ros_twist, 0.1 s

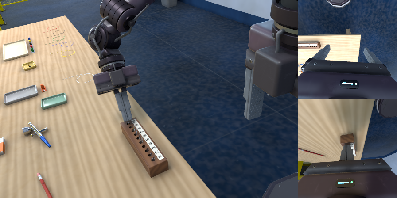R 661 -187 51, 1 61 -80, -100 3 0, 0. L 542 187 237, 0 0 -100, 0 100 0, 110. Camera 740 357 459, -21 -80 -56, -94 33 -12

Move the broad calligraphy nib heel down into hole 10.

right_twist: {linear: {x: 0.002, y: 0.004, z: -0.002}, angular: {x: 0.00, y: 0.00, z: 0.00}}
right_gripper: {position: 0.019}
left_twist: {linear: {x: 0.000, y: 0.000, z: 0.000}, angular: {x: 0.00, y: 0.00, z: 0.00}}
left_gripper: {position: 0.110}
